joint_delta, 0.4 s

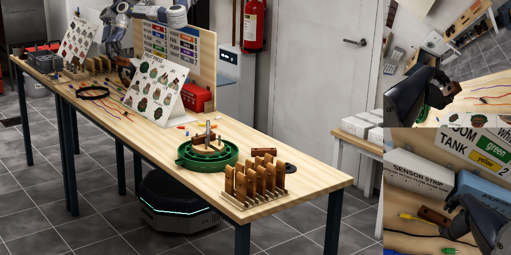R joints 44 50 -116 82 79 -90 -114, 252 -178 54, -5 -20 -98, -98 21 0, 41, tips 15 19 124, 24 75 125, 6 75 125, -10 40 66, -21 39 60. L joints 45 78 -94 106 40 -95 78, 495 224 292, -8 19 -98, -93 -37 0, 20, tips 14 -30 124, 24 -65 125, 6 -65 125, -10 -43 56, -22 -42 51. Torso joints 787. Base. Camera 1617 2632 979, -50 -78 -37, -84 54 -1

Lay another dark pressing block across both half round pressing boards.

R486475494448486525474501t500500500m500500500r500500500l500500500 L500500500500500500500485t502476491i499513496m500513495r500500500l500500500 B500500500
